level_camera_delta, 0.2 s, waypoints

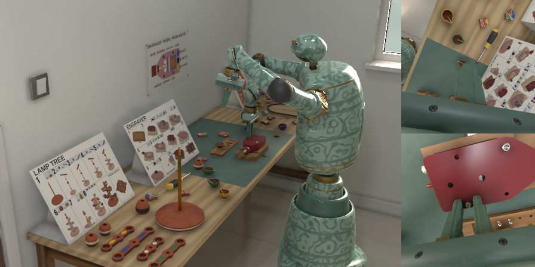R 253 993 2445, -1 100 -2, -45 -2 -89, 17. L 101 703 2061, -23 96 -14, -95 -20 22, 0. Base. Camera 1079, 0 38 93, 100 -1 0

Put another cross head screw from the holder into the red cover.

R500494500500500500506 L500500500500500500501
